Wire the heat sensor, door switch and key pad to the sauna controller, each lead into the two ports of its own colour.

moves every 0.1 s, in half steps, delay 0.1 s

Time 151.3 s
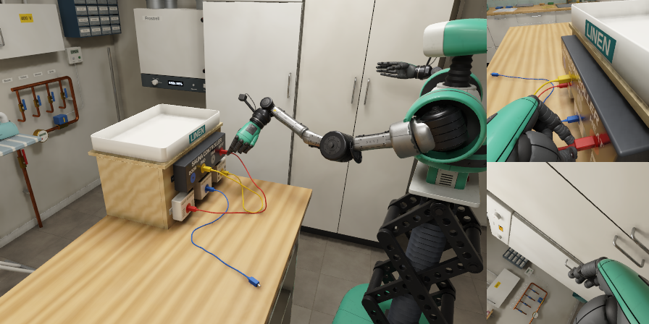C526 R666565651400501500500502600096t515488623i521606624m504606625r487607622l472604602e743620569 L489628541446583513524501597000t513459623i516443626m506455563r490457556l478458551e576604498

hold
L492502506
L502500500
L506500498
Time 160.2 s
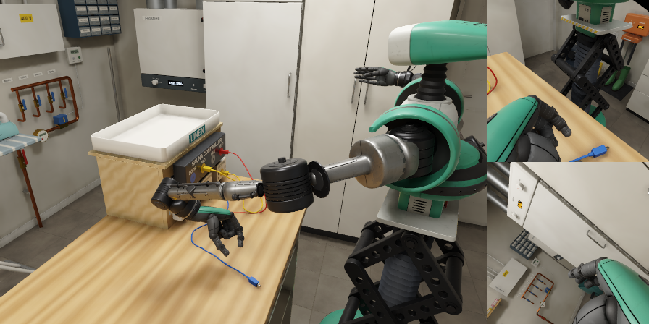C526 R627565611400501501501502600096t515488623i521606624m504606625r487607622l472604602e704620529 L495647423543578454427500431020t515478624i515429625m507457574r490460566l479461560e522583396

L502504500
hold
hold
L512508492
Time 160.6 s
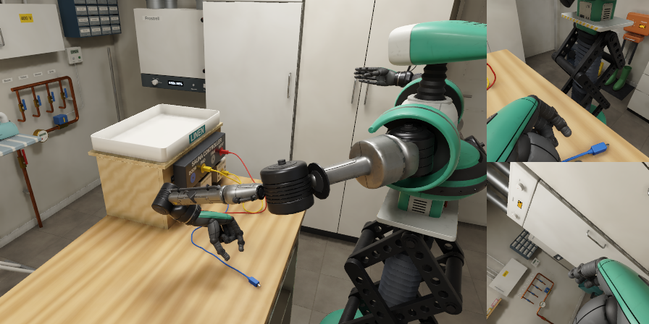C526 R627565612400501501501502600096t515488623i521606624m504606625r487607622l472604602e704620529 L495648423544578454428500431020t515478624i515429625m507457574r490460566l479461560e523584396

L524518483500498500500
L537528473500496500500
L541534471502494500500
L539538473
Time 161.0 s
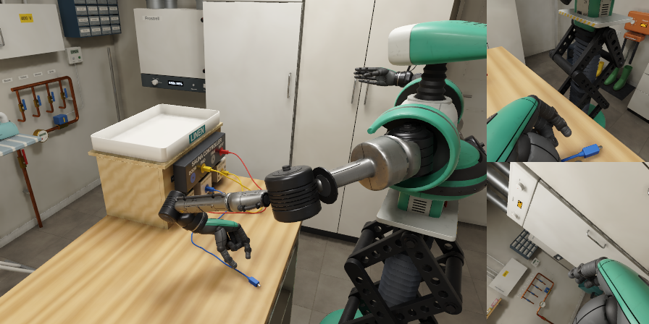C526 R627565612400501501501502600096t515488623i521606624m504606625r487607622l472604602e704620529 L502653418545578456430500429020t515478624i515429625m507457574r490460566l479461560e526584388

L531540479500496500500
L518538486
L508532492
L504524498e496502508
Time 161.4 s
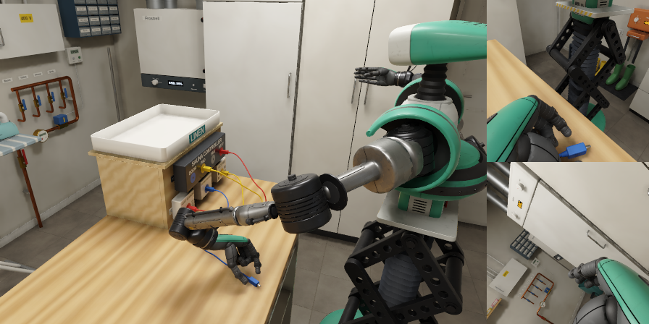C526 R627565611400501501501502600096t515488623i521606624m504606625r487607622l472604602e704620529 L507661415545578456431500428020t515478624i515429625m507457574r490460566l479461560e528586385

L502516498
L500506500
hold
Lt499495499i500504499
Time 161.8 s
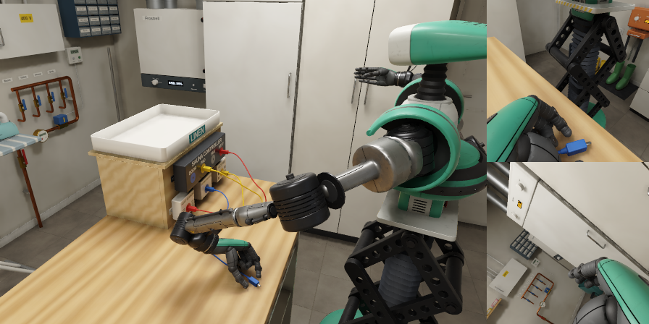C526 R627565612400501501501502600096t515488623i521606624m504606625r487607622l472604602e704620529 L507663415545578456431500428020t516478624i515429625m507457574r490460566l479461560e527586386

Lt500489498i501510498m500500497r500500497l500500498
L500504498t500482496i502517496
L500500498t501475492i503523492m500500497r500500497l501500497
L498494498t501478493i503520493m500500497r500500497l501499497
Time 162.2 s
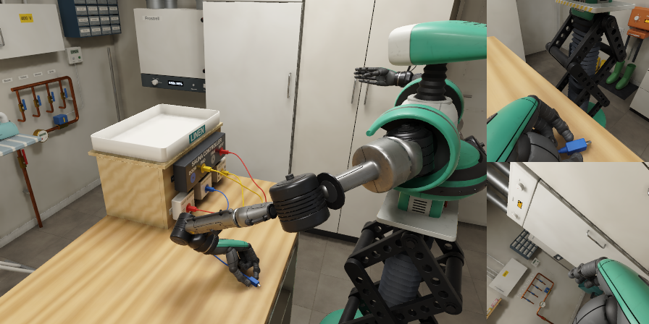C526 R627565612400501501501502600096t515488623i521606624m504606625r487607622l472604602e704620529 L507663415545578456431500428002t517466622i517441623m507457571r490460564l479461558e527586386

Lt501485495i502514495m500500497r500500497
Lt500494499i501507499m500500497r500500497l500500498
Lt500497499i500503499m500500497r500500497l500500498
Lm500500497l500500498
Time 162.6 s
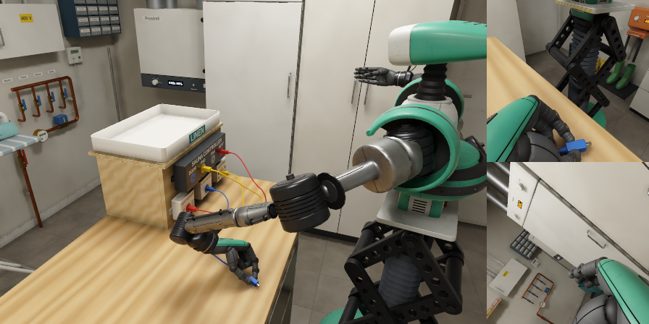C526 R627565612400501501501502600096t515488623i521606624m504606625r487607622l472604602e704620529 L507663415545578456431500428001t516465622i517441623m507457567r490460560l479461555e527586385

Lt500493498i500508498m500500497r500499497l500499498
Lm500500497l500499498
Lm500499498
L500496500r499499499l500499499
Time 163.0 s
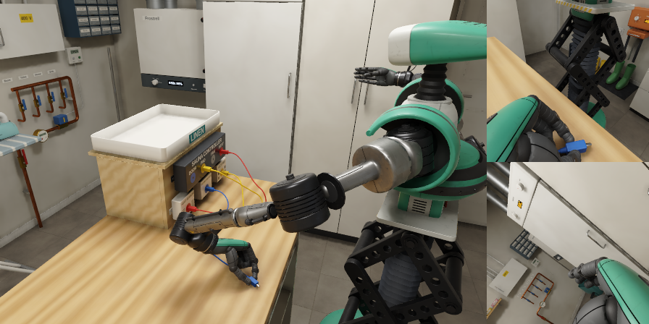C526 R627565612400501501501502600096t515488623i521606624m504606625r487607622l472604602e704620529 L507663415545578456431500428001t516465623i516442624m507456564r491459557l479459552e527586385

L500486500t501491498m500499499l500499499
L500474500m500499499r499499499
L500454500500498500500r500499499
L498434502500494500500i501509497r500498499
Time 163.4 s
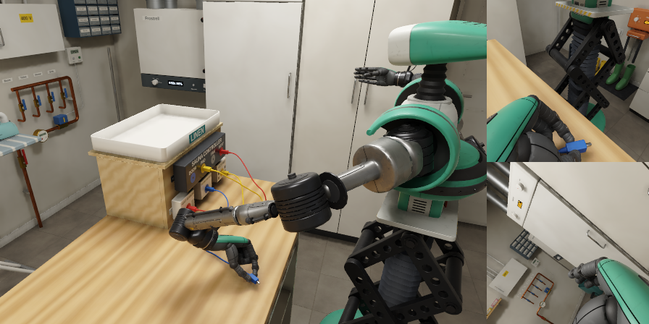C526 R627565612400501501501502600096t515488623i521606624m504606625r487607622l472604602e704620529 L507659415545578456431500428001t516465623i516441624m507455563r490458557l478458551e528585384

L492418512500484500500
L485412524500472498500
L475424543500464498500
L467444557500460498500t502488496i502512496
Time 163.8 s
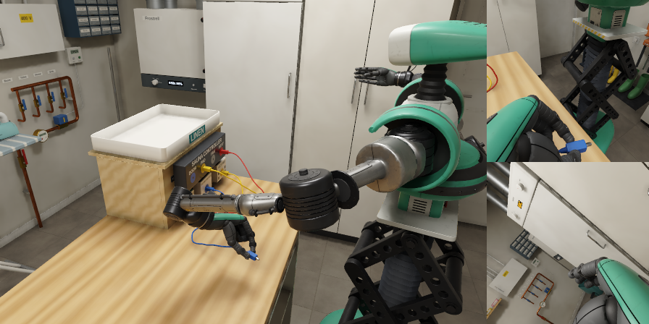C526 R627565611400501501501502600096t515488623i521606624m504606625r487607622l472604602e704620529 L504640420553578466446500416001t516465623i516441624m507455562r490457556l478458551e530580379

L464464563500456500500t501490497i501510497
L466476561500454500500i502510497e494490508
L471482555500454500500t501487496i502513495
L473486551500452500500t502484495i503516494
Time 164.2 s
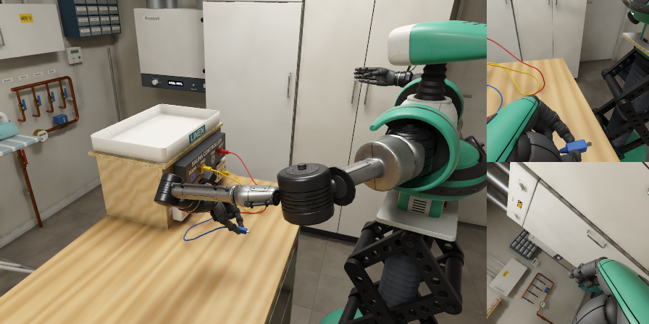C526 R627565612400501501501502600096t515488623i521606624m504606625r487607622l472604602e704620529 L497634434561578484476500403001t516464623i516441624m507455562r490457556l478458551e529578381

L475490547502452500500t502482493i503519492
L479490541502452500500t502479492i504521491
L483492540500450500500t503477490i505523489
L485492536500450502500
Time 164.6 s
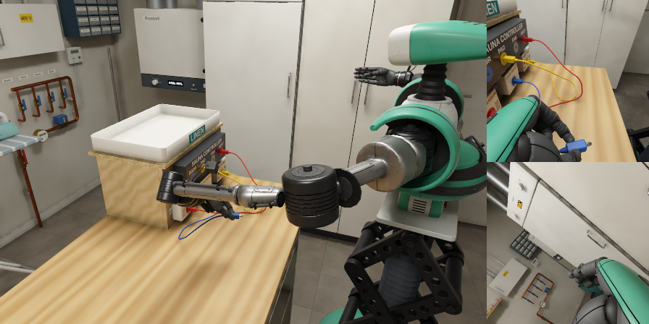C526 R627565612400501501501502600096t515488623i521606624m504606625r487607622l472604602e704620529 L492631444563577507512500401000t516464623i516442624m507455562r490457556l478458551e532578377

L489492534500450502500t503476490i505524489
L491492532500450500500
L493492530502452500500
L495492528500452502500
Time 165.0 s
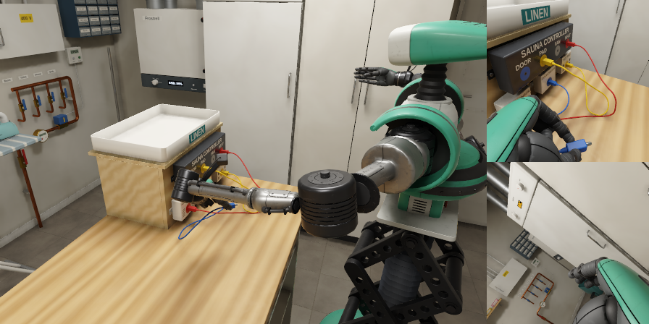C526 R627565612400501501501502600096t515488623i521606624m504606625r487607622l472604602e704620529 L489630452556577529546500411000t517464623i516442624m507455562r490457556l478458551e538577369

L497492526500450500500
L499492526500450500500t502479492i504522491
L499494524500450500500t501483494i503518493
L501492524500450500500t500490497i502511496
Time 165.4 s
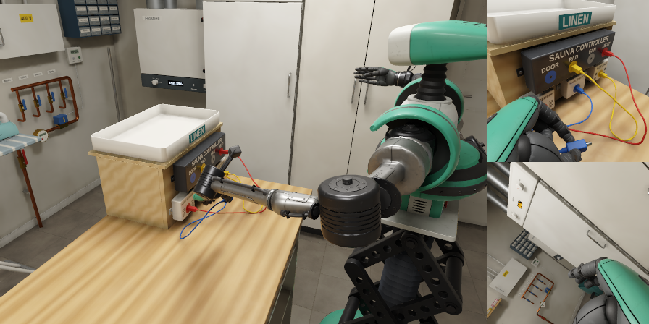C526 R627565611400501501501502600096t515488623i521606624m504606625r487607622l472604602e704620529 L488628458544578545572499431000t517464623i516442625m507455562r490457556l478458551e543576364

L503492524500452500500t500491497
L503492524500452500500t501489496i502512495
L505494522500452500500i502512496
L505494520500454500500t501487496
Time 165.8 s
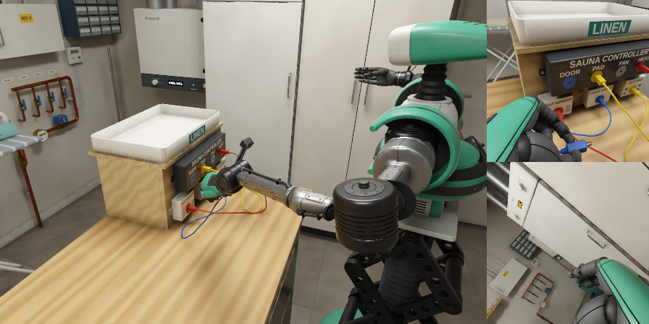C526 R627565612400501501501502600096t515488623i521606624m504606625r487607622l472604602e704620529 L488627463525578557592499460001t516465624i516442624m507455562r490457556l478458551e548575360

L505494520500454500500t501488496i502511496
L506494518500452500500
L505492520500450500500t501486495i502515494
L505492520500448500500t501489497i502512496
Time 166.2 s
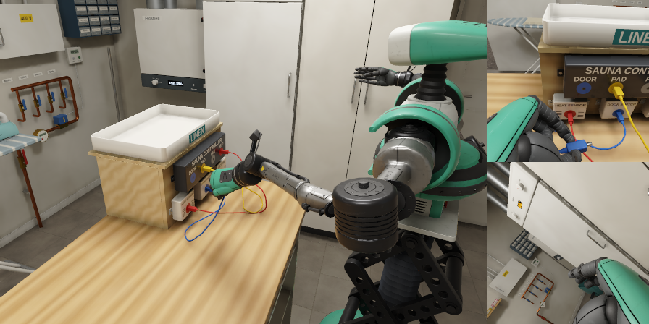C526 R627565611400501501501502600096t515488623i521606624m504606625r487607622l472604602e704620529 L489625468502578562600499498001t516465624i516442625m507455562r490457556l478458551e547575361

L505492520500448500500t501486495i502514494
L505492520500450502500t502483494i503517493e449498545
L505494520500450502500t502480492i504520491e445498555
L503494520500450500500t502477490i504522490
